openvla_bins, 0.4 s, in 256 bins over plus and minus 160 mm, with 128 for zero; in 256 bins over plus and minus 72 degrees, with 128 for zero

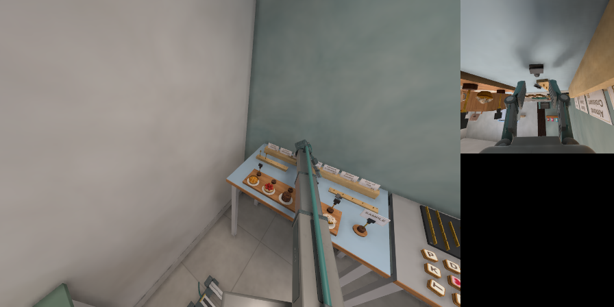R 569 157 1009, 42 91 0, 80 -37 47, 42. Base. Camera 795, 0 -78 -62

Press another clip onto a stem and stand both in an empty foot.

128 139 136 128 128 128 113 128 128 128
